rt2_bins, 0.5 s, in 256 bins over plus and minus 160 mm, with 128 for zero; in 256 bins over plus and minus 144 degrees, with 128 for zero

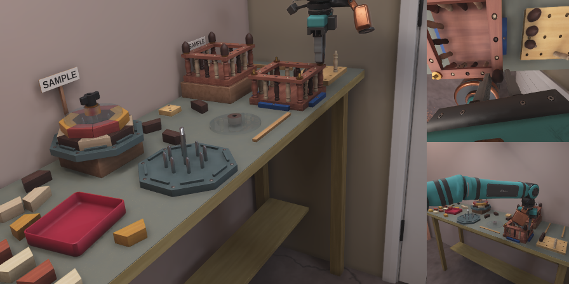R 731 -101 973, 0 0 -100, 46 -89 0, 30. Camera -127 950 1324, 73 -55 -41, -63 -77 -9

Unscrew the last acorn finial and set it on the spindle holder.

0 128 128 128 128 128 181 255
